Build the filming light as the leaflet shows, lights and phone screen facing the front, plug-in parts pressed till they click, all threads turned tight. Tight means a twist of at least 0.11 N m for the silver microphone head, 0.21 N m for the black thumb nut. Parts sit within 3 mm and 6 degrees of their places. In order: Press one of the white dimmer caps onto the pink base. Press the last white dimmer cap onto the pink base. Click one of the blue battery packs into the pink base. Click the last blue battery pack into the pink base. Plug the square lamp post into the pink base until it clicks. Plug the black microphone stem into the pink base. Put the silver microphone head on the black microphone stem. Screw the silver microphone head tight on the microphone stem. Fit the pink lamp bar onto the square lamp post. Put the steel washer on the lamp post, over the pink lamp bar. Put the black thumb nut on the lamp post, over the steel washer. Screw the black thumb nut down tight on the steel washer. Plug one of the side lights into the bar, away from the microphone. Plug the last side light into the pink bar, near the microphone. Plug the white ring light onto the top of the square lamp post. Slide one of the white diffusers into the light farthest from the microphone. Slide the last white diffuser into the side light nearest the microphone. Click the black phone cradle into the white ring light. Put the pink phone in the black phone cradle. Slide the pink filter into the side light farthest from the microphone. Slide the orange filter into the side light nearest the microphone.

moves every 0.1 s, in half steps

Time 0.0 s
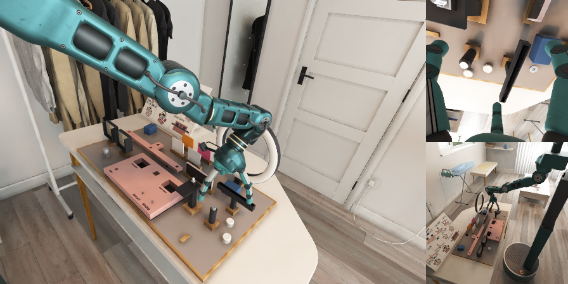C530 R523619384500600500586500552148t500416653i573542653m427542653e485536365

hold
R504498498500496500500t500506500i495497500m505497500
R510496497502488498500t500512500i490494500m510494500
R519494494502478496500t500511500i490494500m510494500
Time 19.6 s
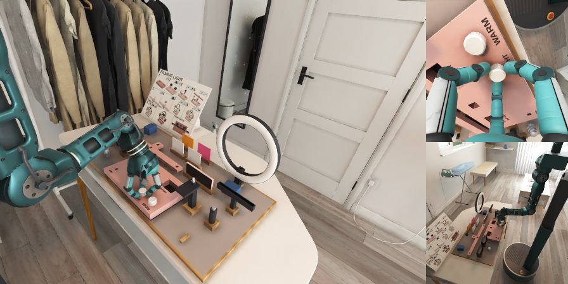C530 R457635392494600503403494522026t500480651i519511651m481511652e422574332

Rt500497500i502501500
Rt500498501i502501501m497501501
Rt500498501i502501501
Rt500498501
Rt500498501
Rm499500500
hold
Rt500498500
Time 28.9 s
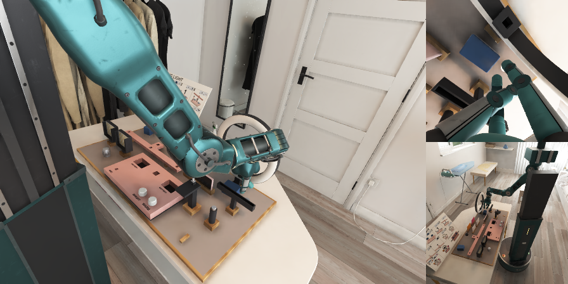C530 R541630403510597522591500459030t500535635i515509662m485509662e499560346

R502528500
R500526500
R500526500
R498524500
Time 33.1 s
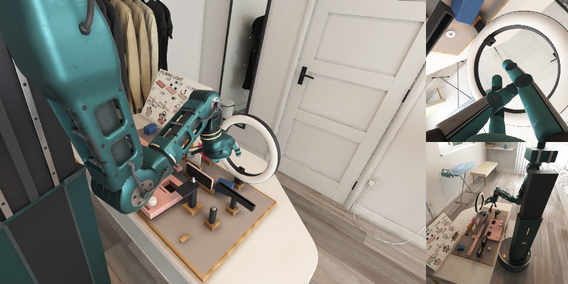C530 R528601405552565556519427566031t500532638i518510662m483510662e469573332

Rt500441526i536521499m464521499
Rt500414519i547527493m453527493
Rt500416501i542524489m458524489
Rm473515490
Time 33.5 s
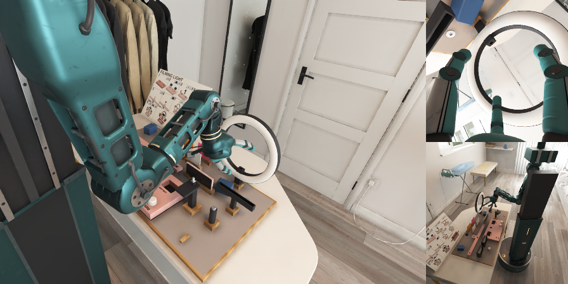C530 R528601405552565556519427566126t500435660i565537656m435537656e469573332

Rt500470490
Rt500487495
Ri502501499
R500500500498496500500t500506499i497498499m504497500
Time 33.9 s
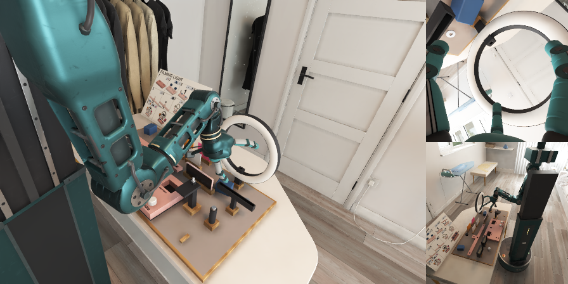C530 R528601405551565556519427566148t500416653i572542653m427542652e469573332

R502502502492488499500t500513500i491495500m510494500
R504504504488480497500t500513500i490494500m511494500
R503504506484474496500t500508500i490494500m510494500
R501506506482470496500t500505500i490494500m510494500
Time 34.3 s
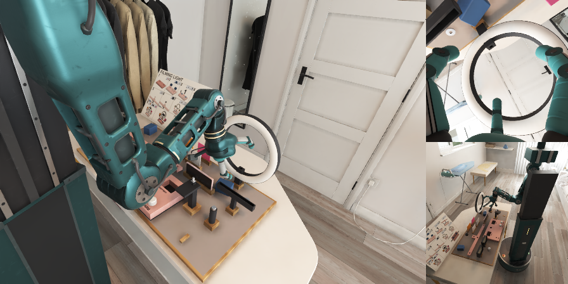C530 R528602406543569557506434575121t500431653i560534653m441534653e470572334

R501506506482468496500t500504500i490494500m510494500
R502508504480468496500t500505500i490494500m510494500
R502508504480468496500t500506500i490494500m510494500
R502508502480470496500t500508500i490494500m510494500
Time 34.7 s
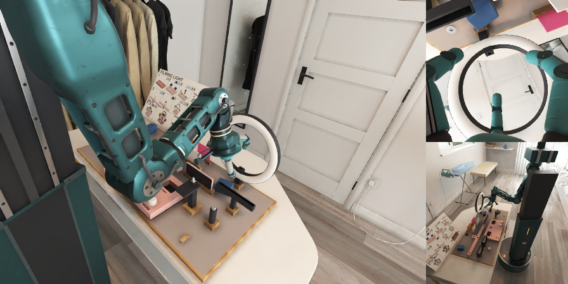C530 R528604407531577556484446583097t500438653i547527653m453527653e473571337

R504510502480470496500t500508500i490494500m510494500
R504510504482470496500t500509500i490494500m510494500
R504512504482470496500t500509500i490494500m510494500
R503514506480468496500t500508500i491495500m504497500
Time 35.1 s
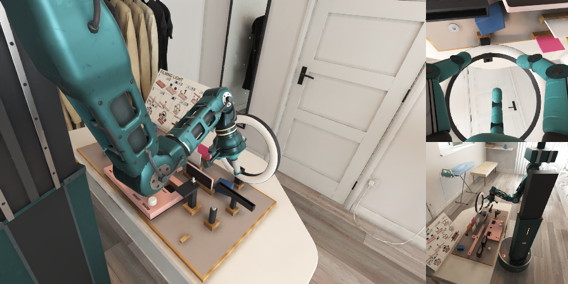C530 R529607408521584551463459583071t500450653i535520653m465520653e475570340

R503516508480468494500t500511500i495497500m505497500
R503518510482470494500t500512500i497498500
R503520510482470494500t500502499i496498499m503498499
R503522510480470496500t500510497i485491495m516491495
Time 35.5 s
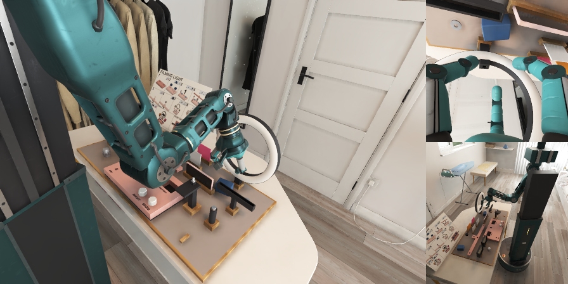C530 R529612410513590542442472577057t500459652i529517652m469518652e477569344

R503522510480470498500t500505500i500500499m501500500
R501524508480470498500t500509499i493496498m508495498
R501526508478470498500t500500501i507504502m493504502
R501530506478472498500
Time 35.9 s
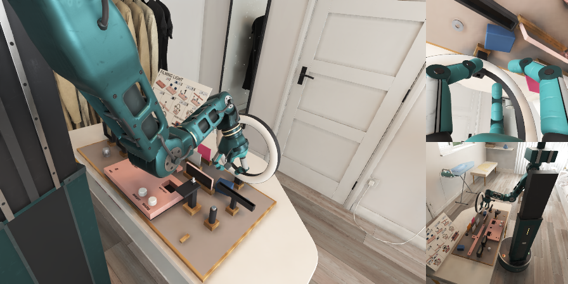C530 R529617412505596529426485565046t500466652i526515651m474515651e479566349

R502532504478472498500
R500538502476472498500
R500542500476472498500
R498542496480476498500
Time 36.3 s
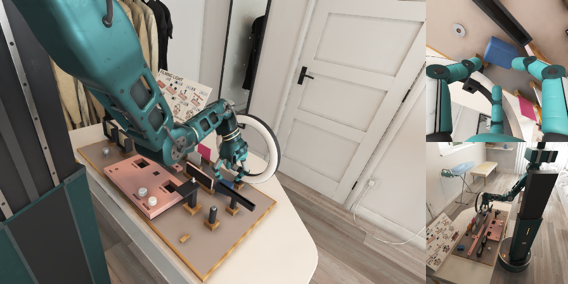C530 R530626411502599512413496549053t500465652i530517652m470518652e481563355

R499536494484482496500
R498522496490490497500
R498508498496496500500
hold
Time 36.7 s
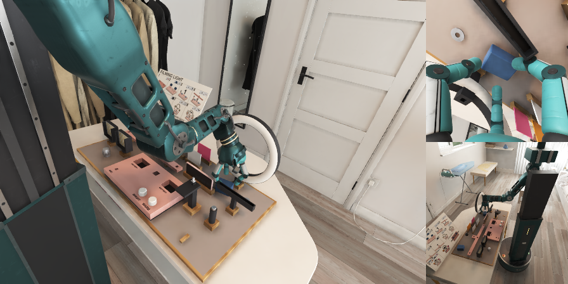C530 R529630411503600506410500543053t500465652i530517652m469518652e481562357

R500500500
hold
R500502500t500498500i502501500m498501500
R500504500
R500510500
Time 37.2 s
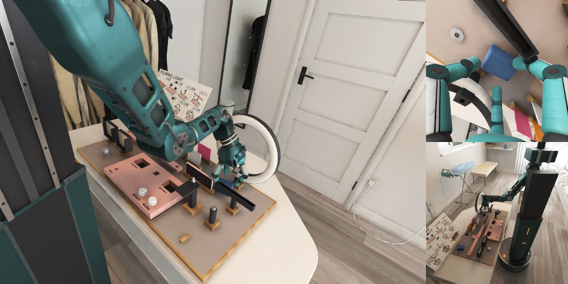C530 R529631411503600506410500544057t500463652i531518652m468518652e481562357

R500516500
R500518502502502498500
R500520502
R500518500500500500500t500504500i496498500m504498500
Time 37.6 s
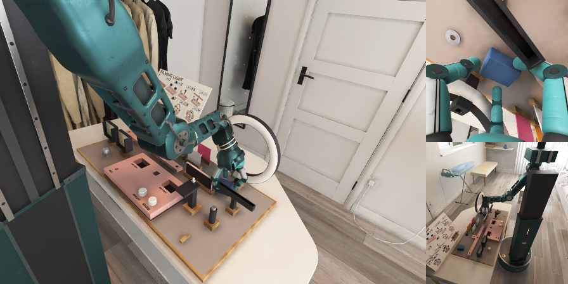C530 R529635411503600507410500544057t500463652i532518652m468519652e481561358

R500512500
R500508500t500504500m504498500
Rt500504500i496498500m504498500
Rt500504500m504498500
Rt500499500i501500500m504498500
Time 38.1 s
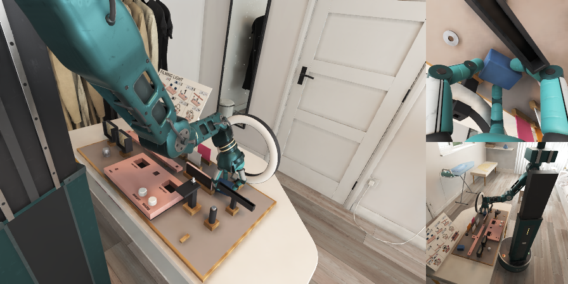C530 R529637411503600506410500544047t500468652i528516652m473516653e482561359

Rt500502499i498499499m502499499
Rt500508497i490494496m509495496
Rt500514495i483490493m517490492
Rt500515495i481489492m519489492
hold
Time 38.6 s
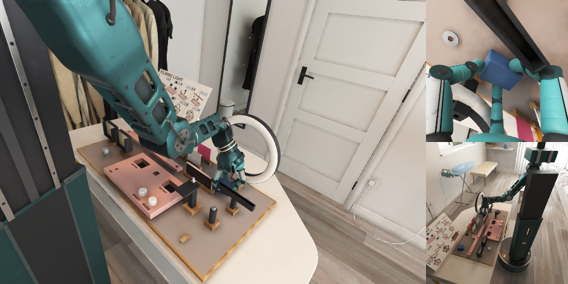C530 R529637411503600506410500544042t500471651i526515651m475515651e482561359

R500494500
R500482500
R500470500
R500458498
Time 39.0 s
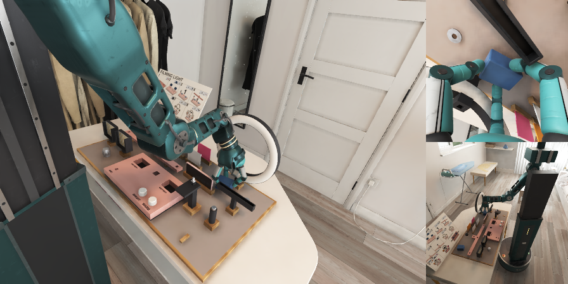C530 R529632411503600507410500544042t500471651i526515652m475515652e481562358

R502448498
R504438498502502498500
R509428493509506495500
R519418486515510491500
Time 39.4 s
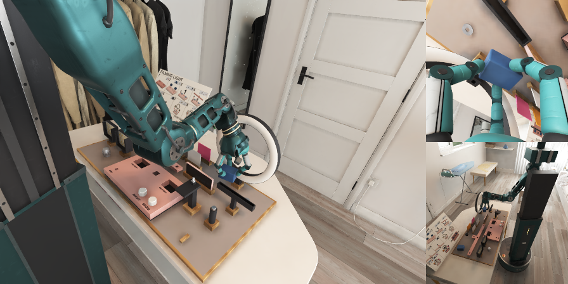C530 R531618410506599511412500547042t500471651i526515652m475515652e480563355

R529416475517510490500
R536426463519512490500
R534448457517510494500
R528474459508502501500
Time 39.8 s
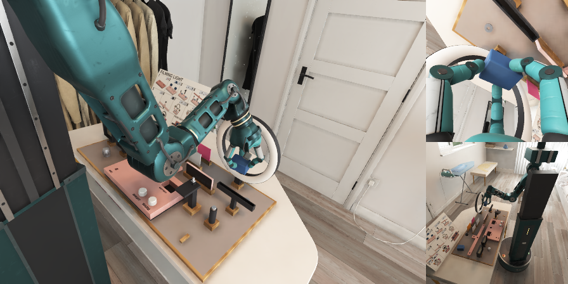C530 R538604402513596523415499553042t500471651i526515652m475515652e480567347

R520494464499496506500
R511506473495494508500
R504508484495494508500
Ri481490492m518490492
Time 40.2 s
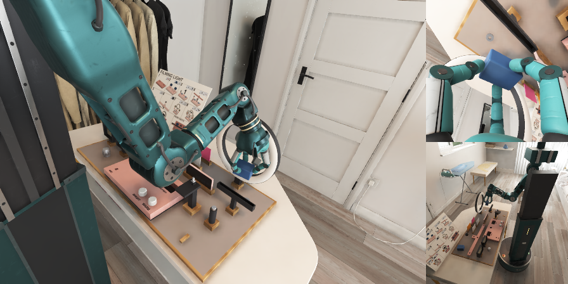C530 R540605397507598521413495550042t500471651i526515652m475515652e481567344

hold
Ri481490492m518490492
Ri481491492m518490492
Ri481491492m518491492 B498500500
Ri481491492m518491492 B492500498
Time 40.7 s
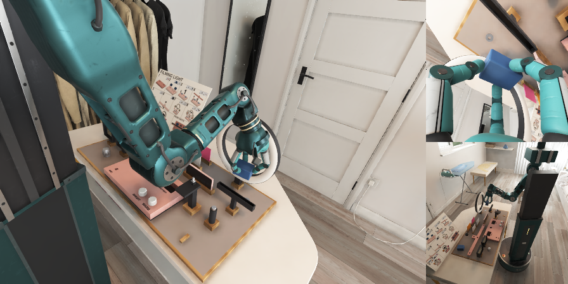C530 R540605397507598521413496550042t500471651i526515651m475515652e481567345

Ri481491492m518491492 B482500494
Ri481491492m518491492 B471500491
Ri481491492m518491492 B462500489
Ri481491492m518491492 B454501487
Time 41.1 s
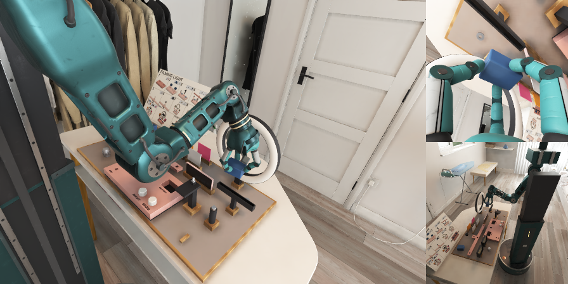C530 R531605399507598521415495552042t500471651i526515651m475515652e471567348

R494498501i481491492m518491492 B447501484
Ri480491492m518491492 B441501483
Ri480491492m518491492 B437501482
Ri480491492m518491492 B434501480
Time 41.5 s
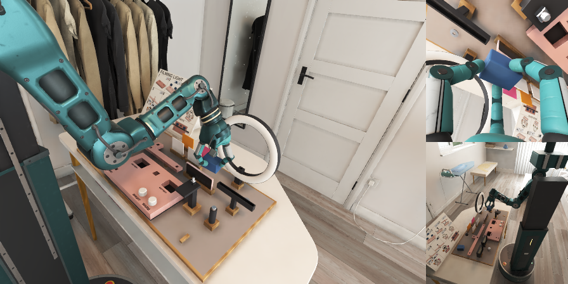C530 R511605403508598520417496556042t500471651i526515651m475515652e448567355

R498498500i480491492m518491492 B433501480
Ri480491492m518491492 B433501480
Ri480491492m518491492 B435501481
Ri480491492m518491492 B439501481
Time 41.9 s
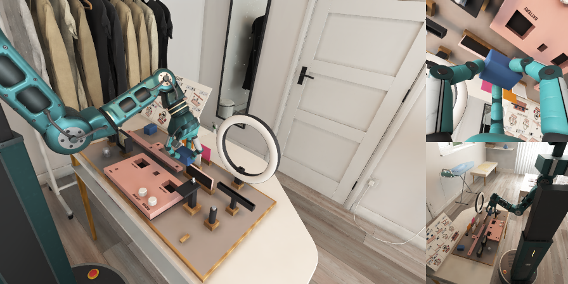C530 R488605410510598520421496561042t500471651i526515652m475515652e423567366

Ri480491492m518491492 B444501483
Ri480492492m518491492 B451501485
Ri480492492m518491492 B459501488
Ri480492492m518491492 B467501491
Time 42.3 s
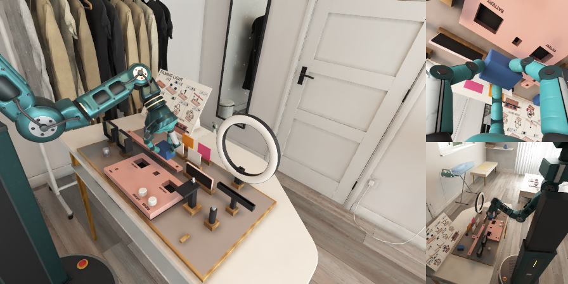C530 R471605415511598519424496565042t500471651i526515652m475515652e404567374

Ri480492492m519491492 B476500495
Ri480492492m519491492 B486500498
Ri480492492m519491492
Ri480492492m518491492
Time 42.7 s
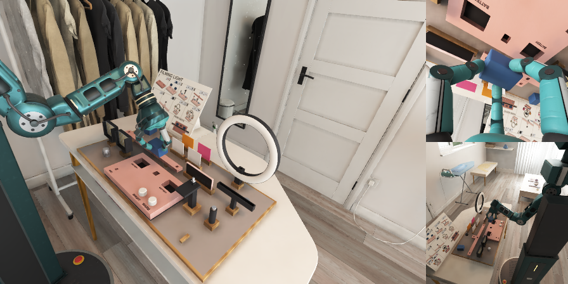C530 R465605418511598519425496566042t500471651i526515652m475515652e398567378

Ri480492492m519491492
Ri480492492m519491492
R498498502i480492492m519491492
Ri480492492m519492492
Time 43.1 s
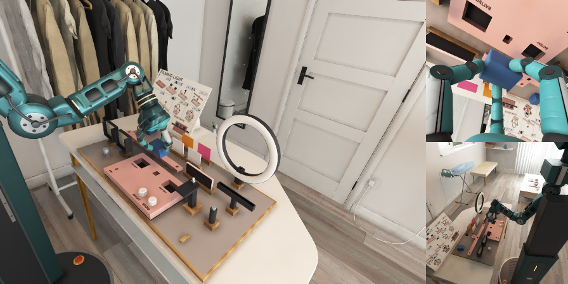C530 R466605417511598519425496566042t500471651i526515652m475515652e399567377

Ri480492492m519492492
Ri480492492m519492492
Ri480492492m519492492
Ri480492492m519492492
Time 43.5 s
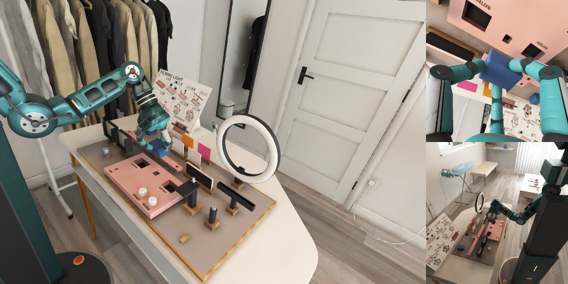C530 R466605418511598519425496566042t500471651i526515652m475515652e399567377

R502502498i480492492m519492492
R507512491496500502500i480492492m519492492
R518528480492500503500i480492492m519492492
R532548465489502505500i479493492m519492492
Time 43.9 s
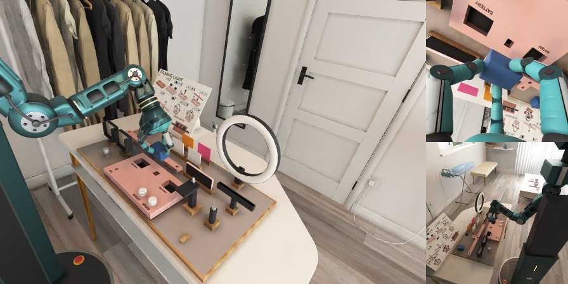C530 R468608415510598516425497566042t500471651i526515652m475515652e400567377

R541564454487502507500i479493492m519492492
R545570450485502507500i479493492m519492492
R538562458487502505500i479493492m519492492
R525544470i479493492m519492493
